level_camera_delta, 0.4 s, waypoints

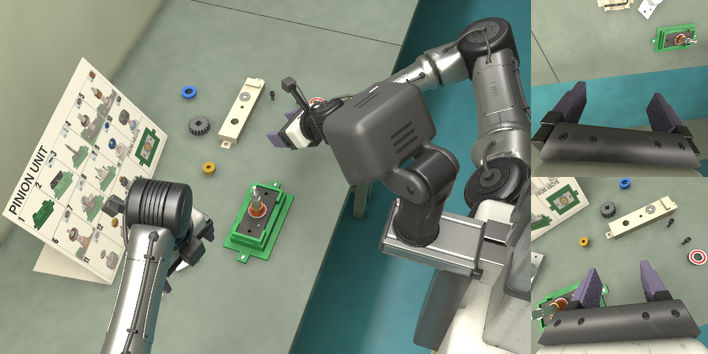R -32 1142 897, -61 66 44, 59 1 81, 60. L -189 886 453, -1 100 9, 60 -6 79, 94. Base. Camera 1285, -5 83 56, 100 6 0

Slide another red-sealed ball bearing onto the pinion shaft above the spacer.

R555552627500500500500 L500500500 B500500500
